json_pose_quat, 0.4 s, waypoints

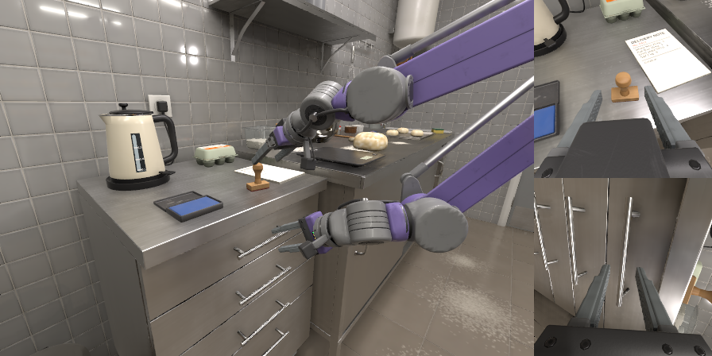R 656 210 786, 87 0 -50, 50 0 87, 37. L 747 163 971, 80 -20 -57, -24 -97 0, 62. Camera 302 621 1110, 67 -69 -29, -72 -70 0
{"right": {"position": [0.656, 0.210, 0.786], "rotation": [0.353, 0.613, 0.613, 0.353], "gripper": 0.037}, "left": {"position": [0.747, 0.163, 0.971], "rotation": [0.057, 0.880, -0.105, 0.459], "gripper": 0.062}}

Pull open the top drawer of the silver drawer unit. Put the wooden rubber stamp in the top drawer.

{"right": {"position": [0.655, 0.210, 0.786], "rotation": [0.353, 0.612, 0.614, 0.352]}, "left": {"position": [0.754, 0.160, 0.966]}}
